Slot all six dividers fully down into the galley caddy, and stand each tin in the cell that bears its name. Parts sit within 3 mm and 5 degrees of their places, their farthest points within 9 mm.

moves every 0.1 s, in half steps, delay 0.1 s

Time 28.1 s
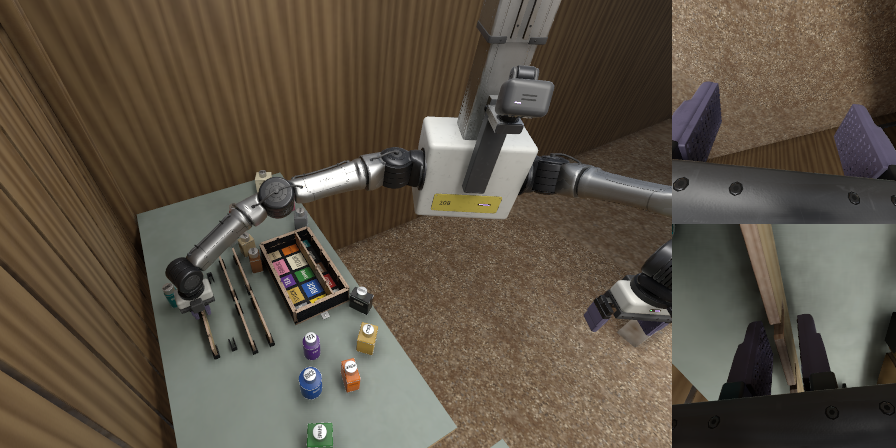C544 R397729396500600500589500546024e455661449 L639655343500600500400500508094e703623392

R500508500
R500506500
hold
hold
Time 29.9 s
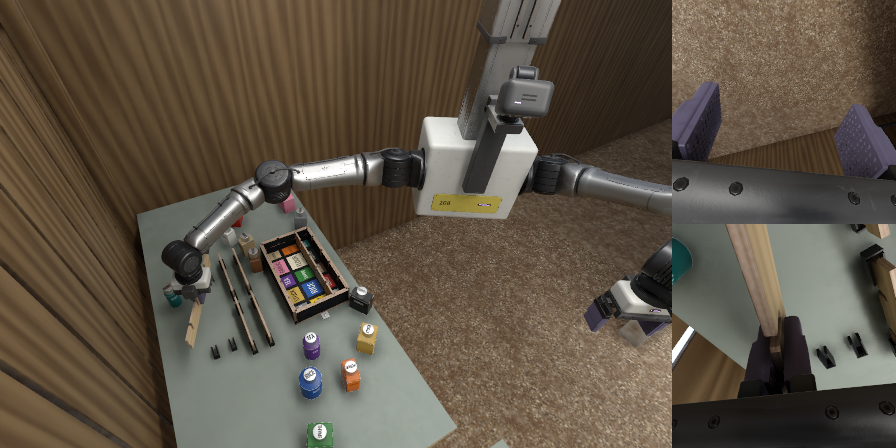C544 R399713398499600500600501509006e452653460 L639655342500600500400500508094e703623392

R529482516502538501500
R531484516500538500500
R531486516500538500500
R531490516500538500500
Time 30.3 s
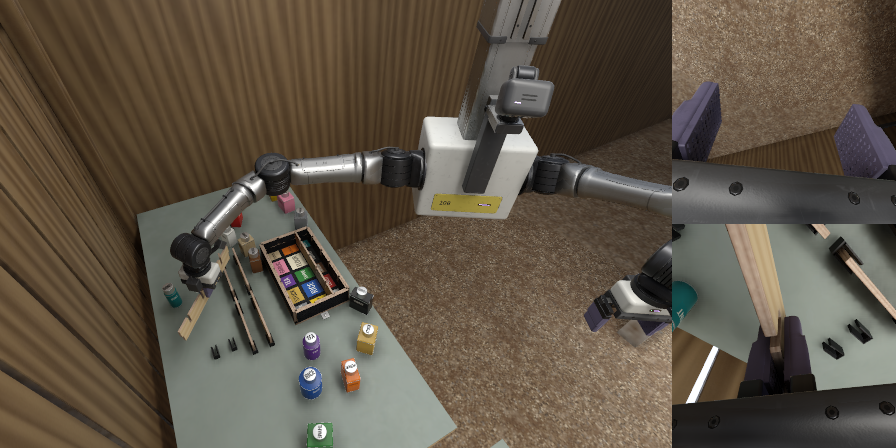C544 R405709401497600501598503481006e451653469 L639655342500600500400500508094e703623392

R533492517500538500500
R533494517500538500500
R532496519502538499500
R535496517502538499500
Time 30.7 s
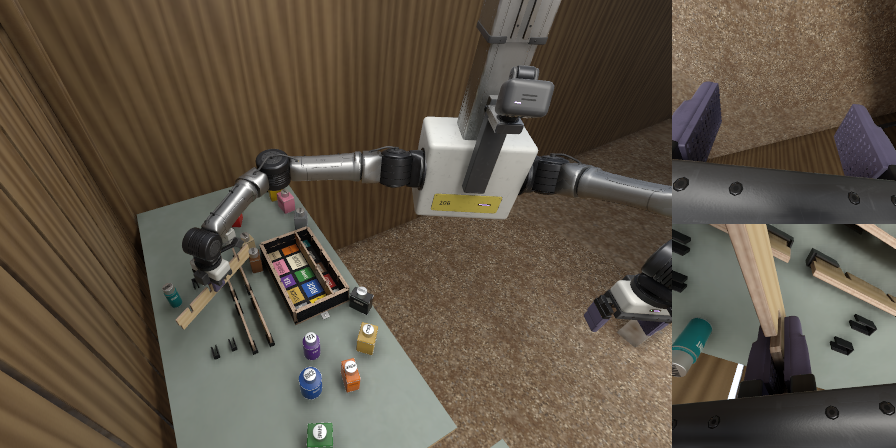C544 R412706405497600502587503452006e450655477 L639655342500600500400500508094e703623392

R535496517502538501500
R533498517500538500500
R532498519500538500500
R534498519502538501500
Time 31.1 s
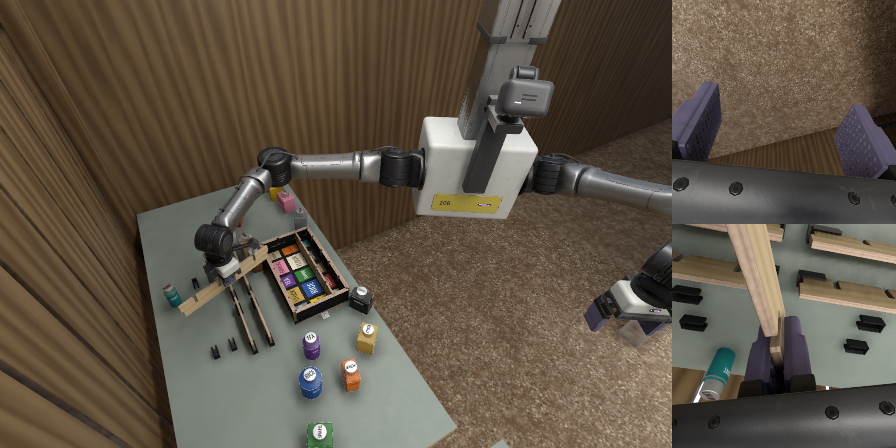C544 R419706408498600503571504429006e450657483 L639655342500600500400500508094e703623392

R535498517502538501500e504512524
R533498517501538498500e504516524
R533498517501538498500
R535498517502538501500
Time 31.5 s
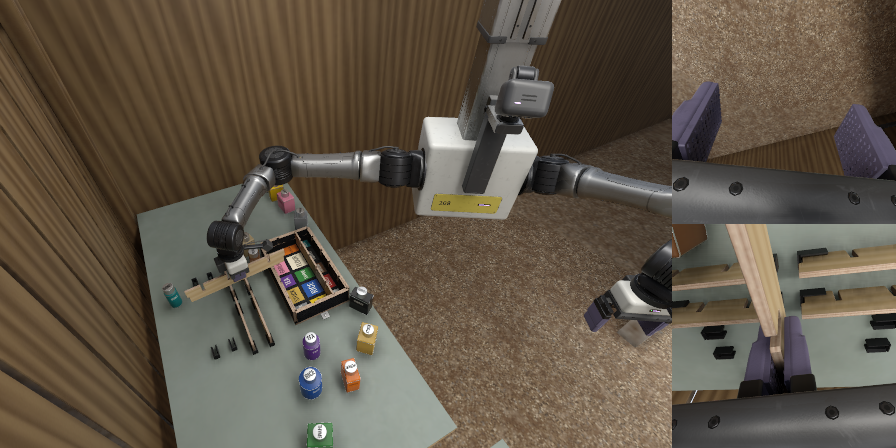C544 R427705412499600505548504413006e451659488 L639655342500600500400500508094e703623392

R535498517502538501500
R533496517500538500500
R532498519501538498500
R535498517502538499500
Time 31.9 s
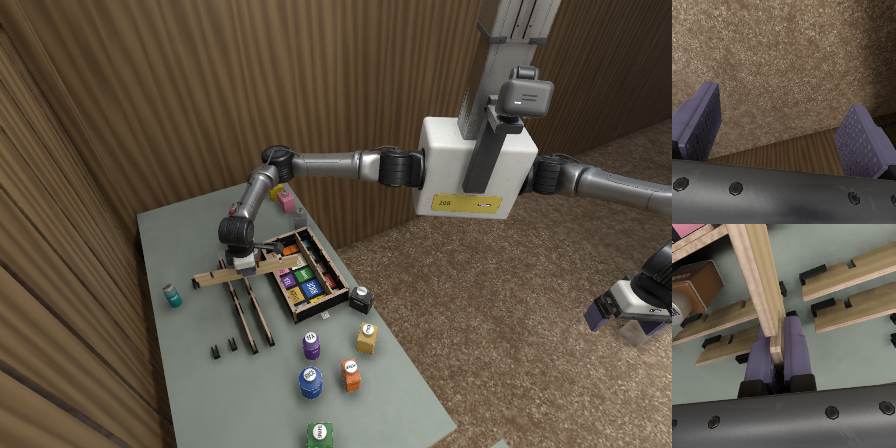C544 R433705416500600505526505403006e451661493 L639655342500600500400500508094e703623392

R535498517502538499500
R535496517500538500500e505514520
R533498517500538500500e506518518
R535498517501538498500
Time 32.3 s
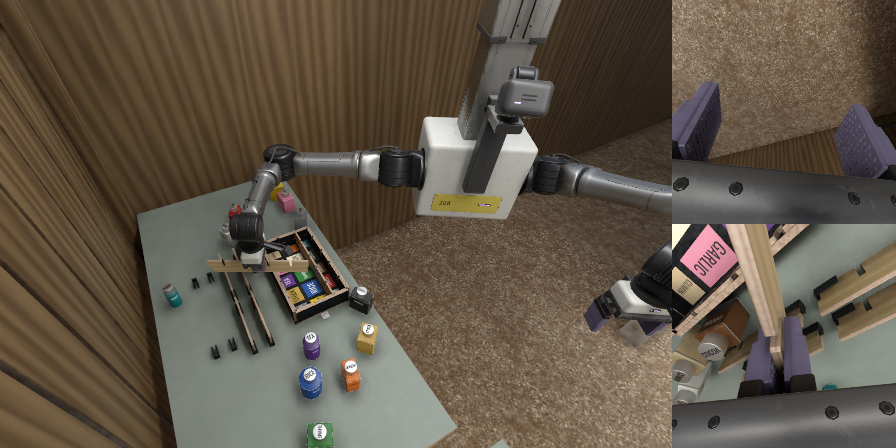C544 R441704420502600506495506400006e452663498 L639655342500600500400500508094e703623392

R535498517501538498500
R535500517502538499500
R533500517502538499500
R533500517501538498500
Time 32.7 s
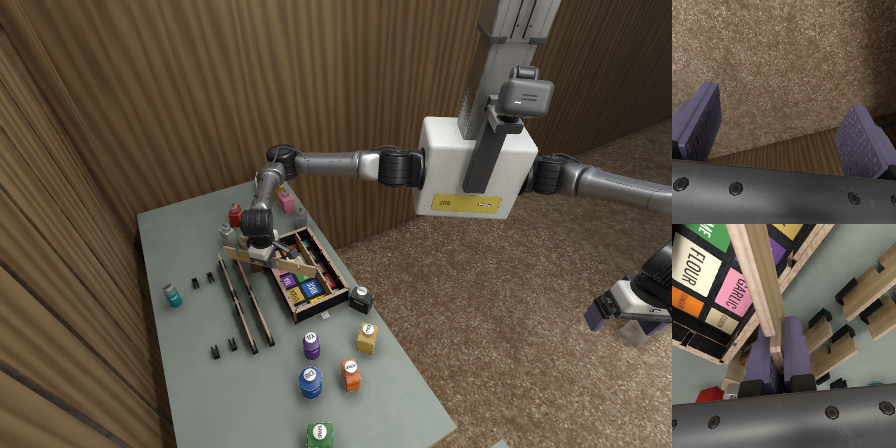C544 R447704423504600505471506405006e453665502 L639655342500600500400500508094e703623392

R533502517500536500500
R535506517500536500500
R535508517501538498500e508516517
R533510517501538498500
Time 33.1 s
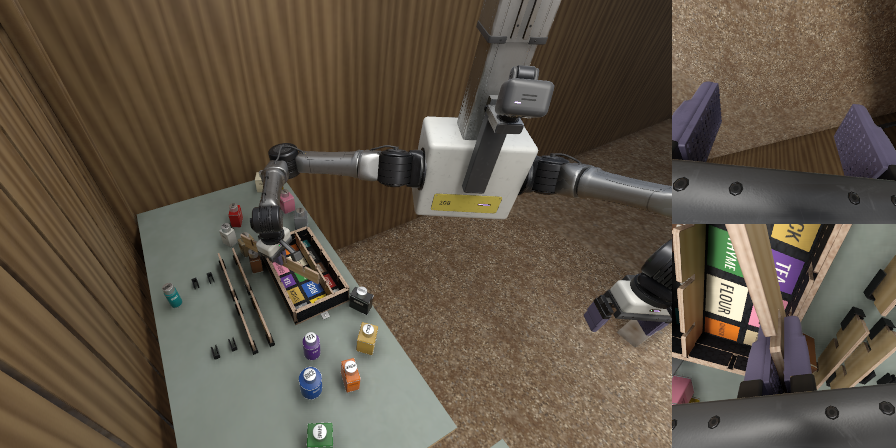C544 R455705427506600505443507418006e455667506 L639655343500600500400500508094e703623392

R531512514501538498500
R527518513501538498500
R524524512501538498500
R516530508500534500500e507510512
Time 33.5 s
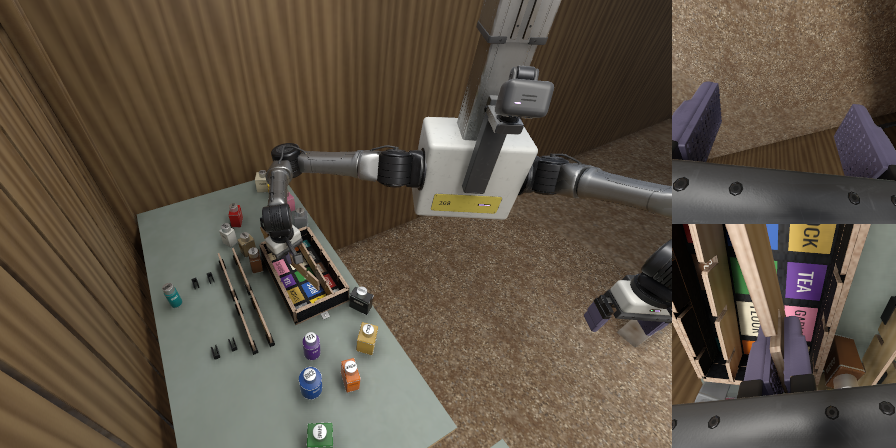C544 R461707430508600503425508434006e456669510 L639655343500600500400500508094e703623392

R509530504500528500500e506512510
R504520501500516500500
hold
hold
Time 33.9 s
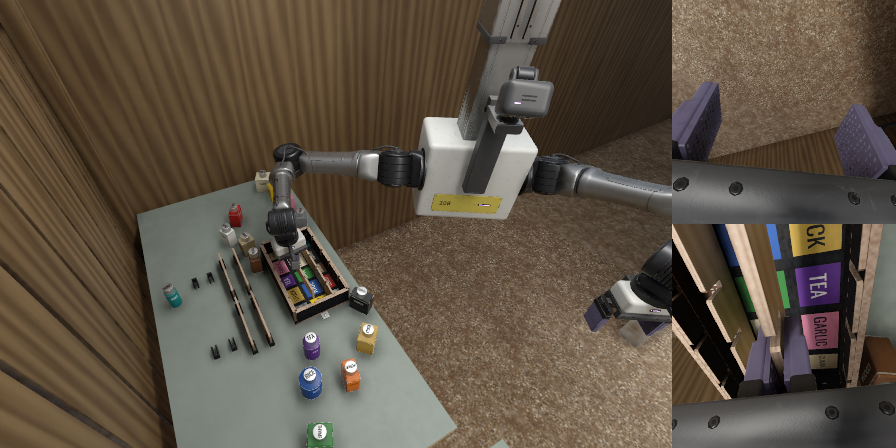C544 R464713432509600501412509453006e458671513 L639655343500600500400500508094e703623392

hold
R500506500
R500514500499500498500
R499514502
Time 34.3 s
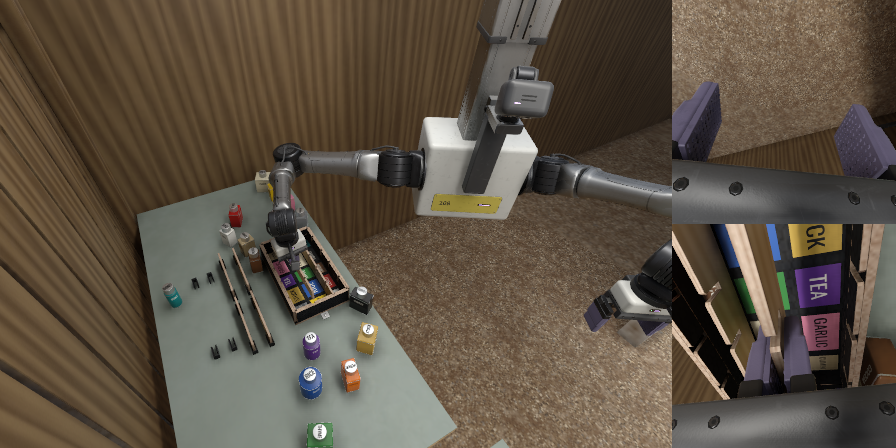C544 R465714432509600501412509454006e458671513 L639655343500600500400500508094e703623392

R497510505502500501500
R498510501
R499514498503500503500
R499522498
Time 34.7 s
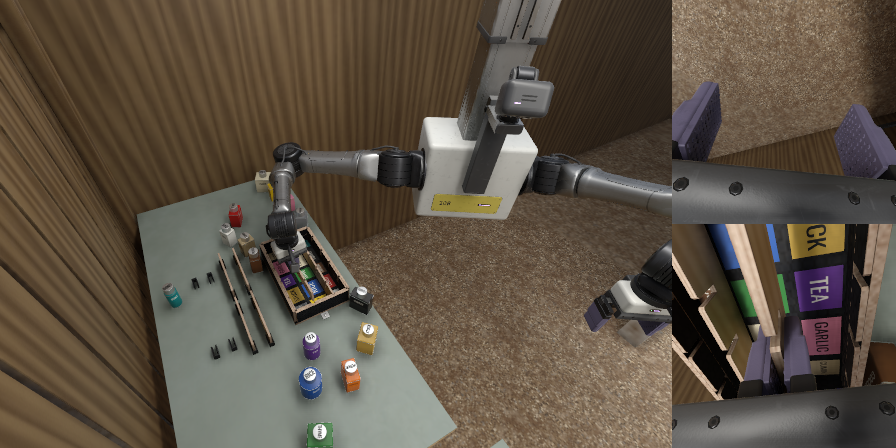C544 R464717432509600502412509454006e458671513 L639655342500600500400500508094e703623392

R498526499
R500528500
R500524500502500501500
R498518499
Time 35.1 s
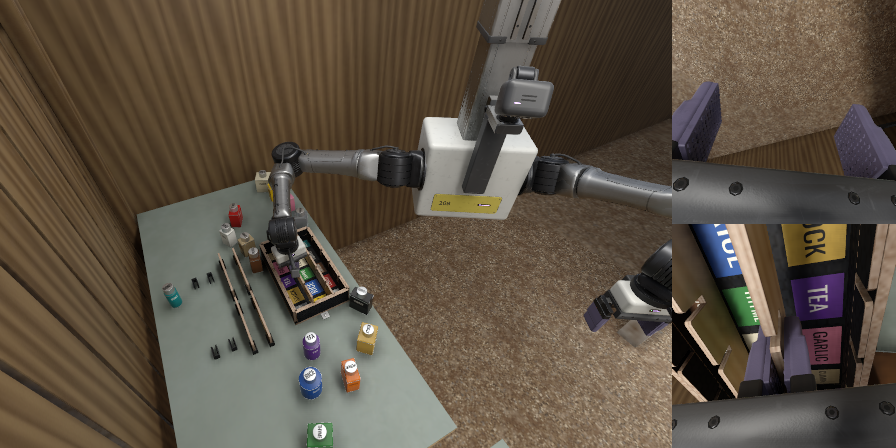C544 R464722432509600503412509454006e457670512 L639655342500600500400500508094e703623392

R495510497
R500508500e502508501
R505510503
R502512501499500502500
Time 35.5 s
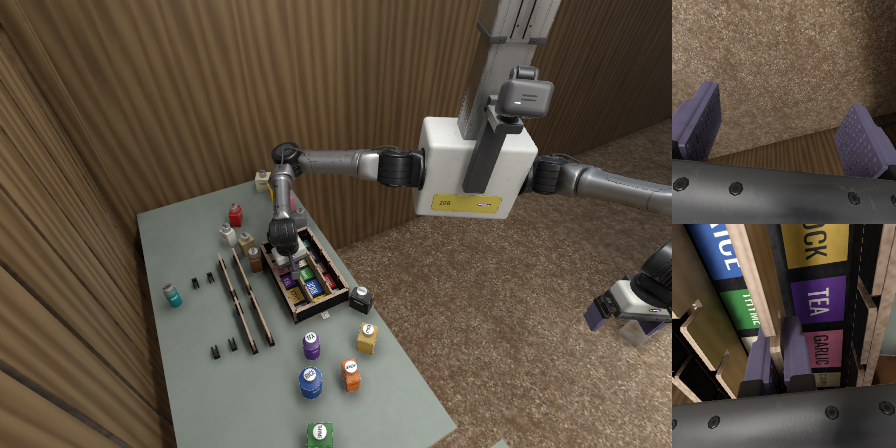C544 R464723432508600504412509454006e457670511 L639655343500600500400500508094e703623392

R494512498497500503500
R496512499498500506500
R502514501496500507500
R500520500496500509500
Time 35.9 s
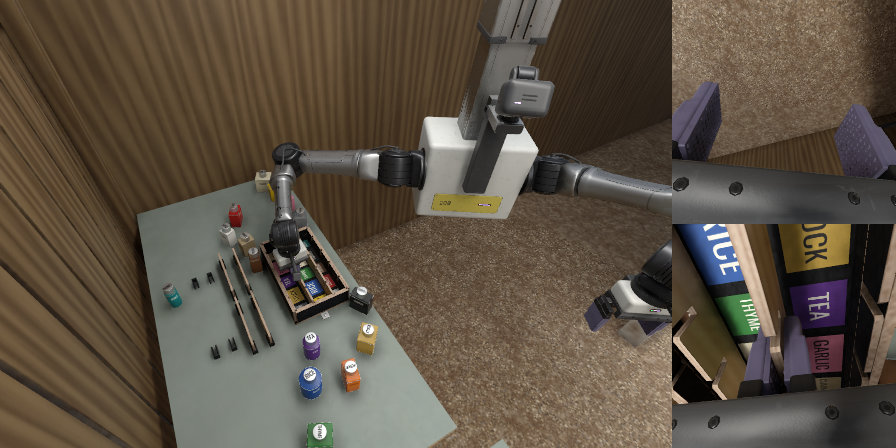C544 R464725432506600503411507454006e457670511 L640655343500600500400500508094e703623392

R498526499496500509500
R501526498
R500520500498500501500
R500514500
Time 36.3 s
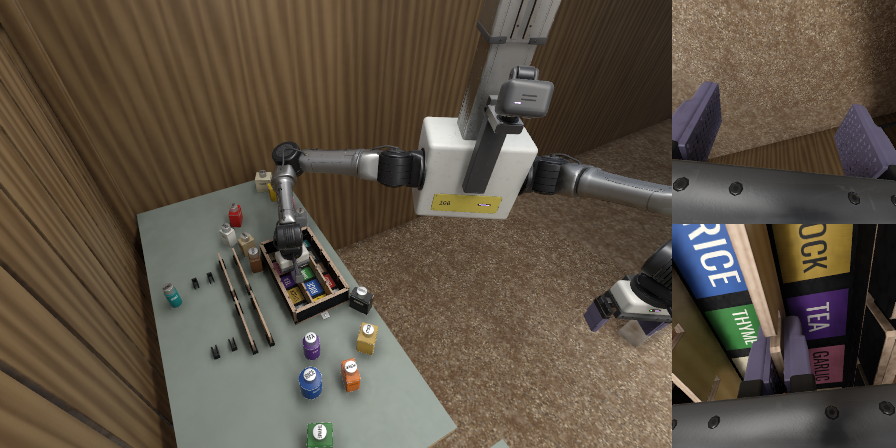C544 R464729431501600500411501454006e457670512 L639655343500600500400500508094e703623392

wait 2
R500508500500500500514
R500506500
R500504500
hold
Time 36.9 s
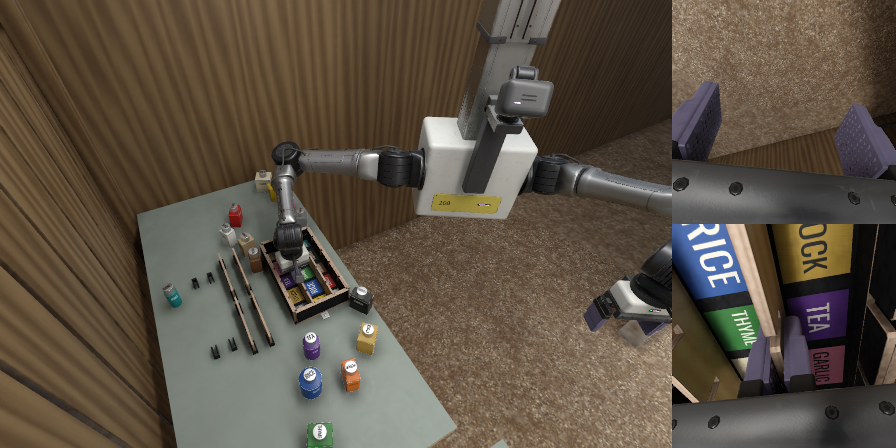C544 R464729431501600499411500454006e457670512 L639655343500600500400500508094e703623392

hold
hold
hold
hold
R500474500e503506505
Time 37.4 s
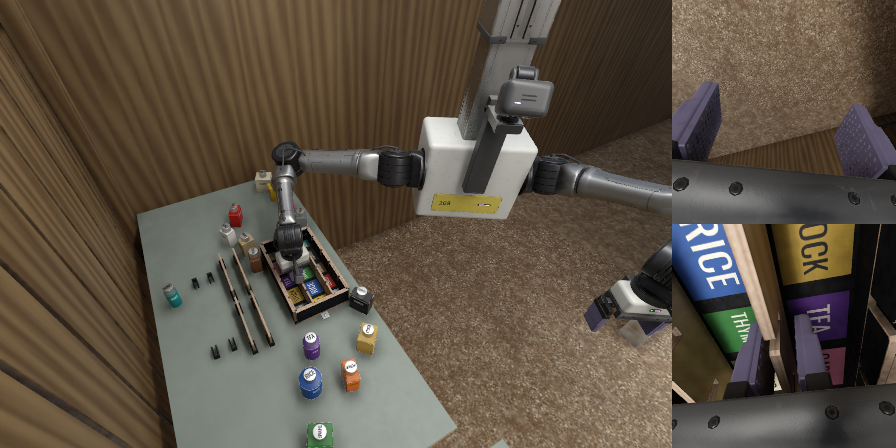C544 R464730431501600499411500454020e457670512 L639655342500600500400500508094e703623392

R500448500500498500500e504506507
R498446499500490500500e503502505
R497458497500480500500e499496496
R494472492502470501500e496498493
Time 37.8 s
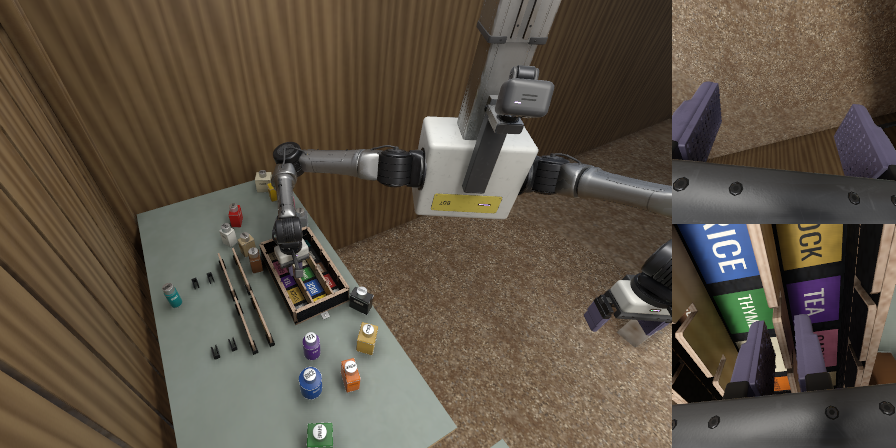C544 R464722431501600499413500451020e458671513 L639655343500600500400500508094e703622392

R491480487500464500504e494494484
R486488482500462500500e492492483
R485494479500460500500
R485498479500460500500
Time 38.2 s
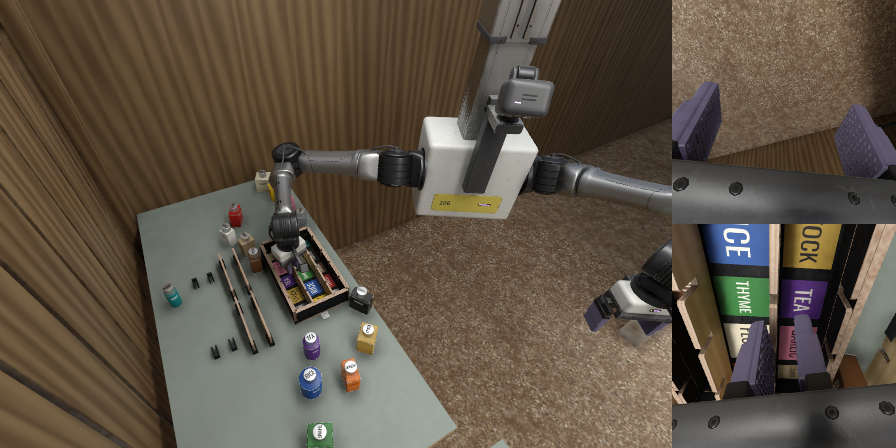C544 R462717429501600500427500432020e457670511 L639655342500600500400500508094e703623392

R485500479500460500500
R484500481500462500500
R485500479499462502500
R485500479499460502500
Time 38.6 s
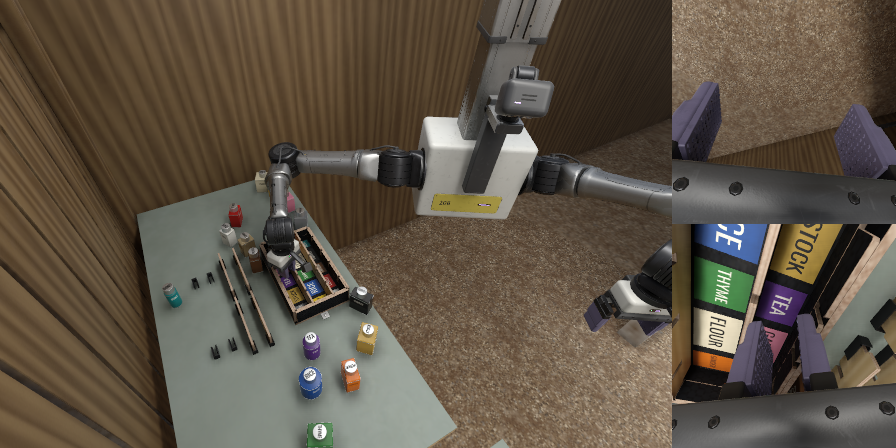C544 R459717425501600500450500414024e455667506 L639655343500600500400500508094e703623392

R485500479500460500500e493494478
R485500479500460500500e494498482
R485500479500460500500
R485500479500460500500
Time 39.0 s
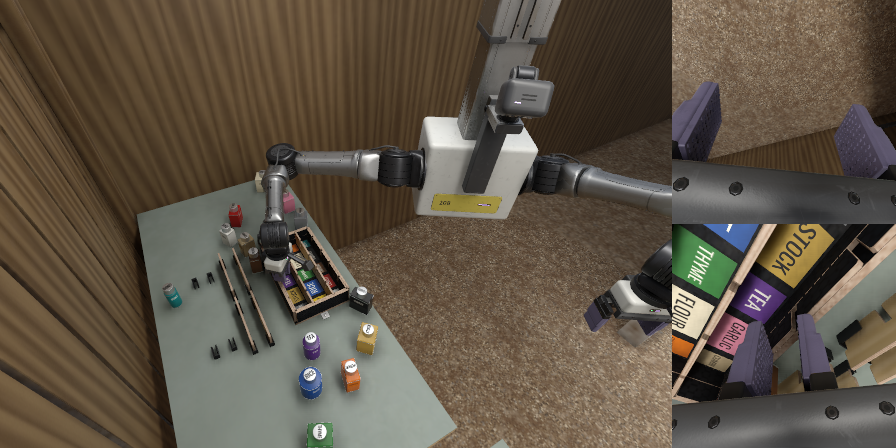C544 R455717420500600500477500403024e453665502 L639655343500600500400500508094e703623392

R483500479500462500500
R483500479500462500500
R484500481500460500500
R484500481500460500500
